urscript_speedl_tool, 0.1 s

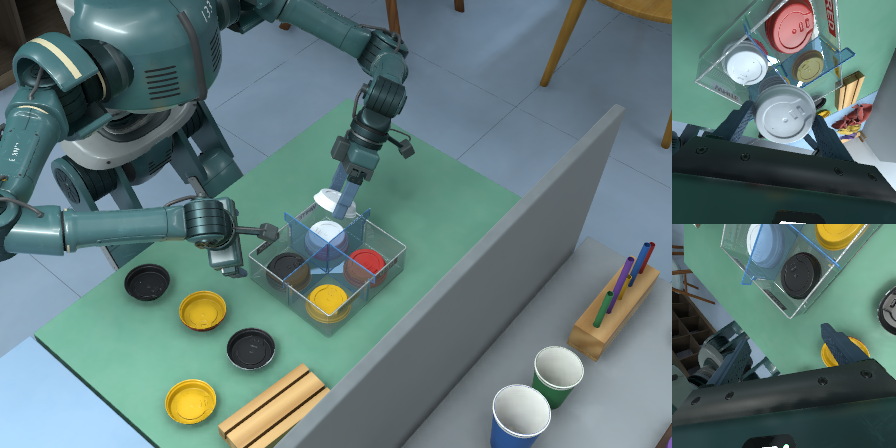R -140 1159 978, 14 85 51, 18 49 -85, 98. L 35 1139 1063, -37 83 -42, 10 -41 -91, 82. Base. Camera 2072, 2 75 66, 100 -3 0

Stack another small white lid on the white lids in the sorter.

speedl(in_tool([-0.207, 0.002, 0.070, -0.70, -0.80, 0.25]), a=5) # right
rq_move(27) # right
speedl(in_tool([-0.009, -0.063, 0.041, 0.71, 0.71, 0.09]), a=5) # left
rq_move(70) # left
set_base([0.000, 0.000, 0.00])
